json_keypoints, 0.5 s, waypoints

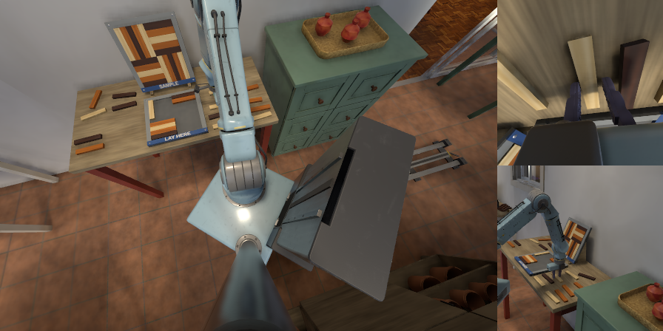R 387 -331 20, 0 0 -100, -71 70 0, 30. Camera -33 135 685, 17 -32 -93, -88 -48 0
{"arm": {"points": [387.2, -331.4, 140.4, 405.2, -349.0, 20.4, 369.6, -313.7, 20.4]}}

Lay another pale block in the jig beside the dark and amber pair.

{"arm": {"points": [387.3, -331.2, 140.7, 394.8, -338.3, 20.7, 380.4, -324.1, 20.7]}}
